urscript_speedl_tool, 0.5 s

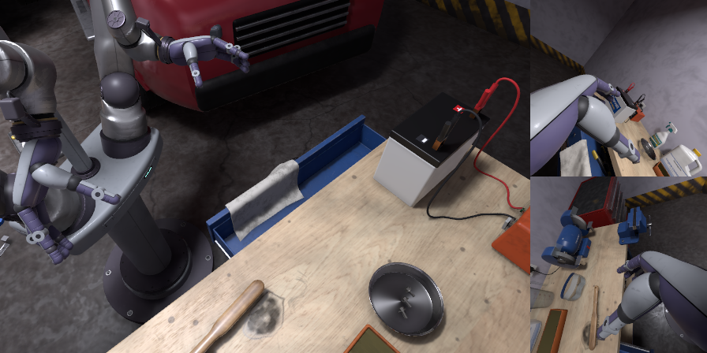R -295 474 259, 69 60 -41, -71 45 -54, 106, tips 16 -12 136, 28 115 137, 5 116 138, -18 116 134. L -109 484 673, 58 15 -80, -81 9 -57, 106, tips 17 12 136, 28 -115 137, 5 -116 138, -18 -116 134. Camera 1654, -1 80 60, 100 2 0

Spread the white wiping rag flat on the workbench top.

speedl(in_tool([0.000, 0.000, 0.000, 0.00, 0.00, 0.00]), a=5) # right
rq_move(0) # right
set_thumb([0.000, 0.000, 0.000]) # right
set_index([0.000, 0.000, 0.000]) # right
set_middle([0.000, 0.000, 0.000]) # right
set_ring([0.000, 0.000, 0.000]) # right
speedl(in_tool([0.000, 0.000, 0.000, 0.00, 0.00, 0.00]), a=5) # left
rq_move(57) # left
set_thumb([0.000, 0.000, 0.000]) # left
set_index([0.000, 0.000, 0.000]) # left
set_middle([0.000, 0.138, -0.047]) # left
set_ring([0.012, 0.141, -0.041]) # left
